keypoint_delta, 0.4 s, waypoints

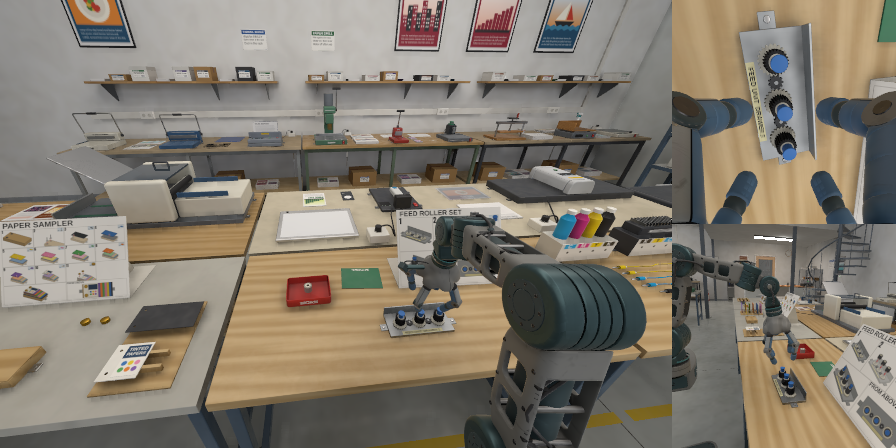R 270 552 552, 0 98 21, 70 -15 69, 79, tips 0 -49 157, 50 0 158, 0 49 158, -49 0 158. Base. Camera 702, 0 49 87, 100 0 0

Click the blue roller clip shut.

R501476457495501527502484529t500500500i500500500m500500500r499500500 B500500500
